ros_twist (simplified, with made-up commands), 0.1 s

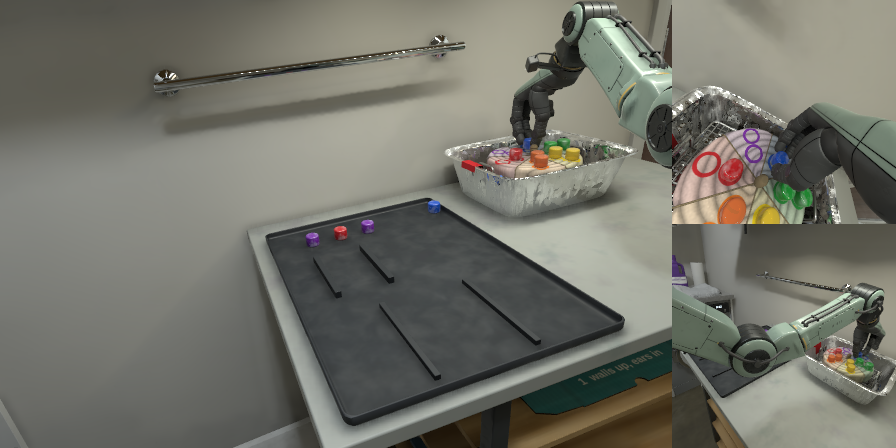R 850 25 115, 0 0 -100, 98 17 0, 18, tips 20 37 148, 31 74 149, 8 75 149, -13 51 68. Camera -122 405 386, 91 7 -41, 3 -99 -10

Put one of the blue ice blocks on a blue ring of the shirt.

twist: {linear: {x: 0.002, y: -0.001, z: -0.010}, angular: {x: 0.00, y: 0.00, z: 0.00}}
gripper: {position: 0.016}
thumb: {thumb_x: 0.000, thumb_y: -0.025, thumb_z: 0.005}
index: {index_x: 0.001, index_y: 0.016, index_z: 0.001}
middle: {middle_x: 0.000, middle_y: 0.015, middle_z: 0.001}
ring: {ring_x: 0.000, ring_y: 0.000, ring_z: 0.000}
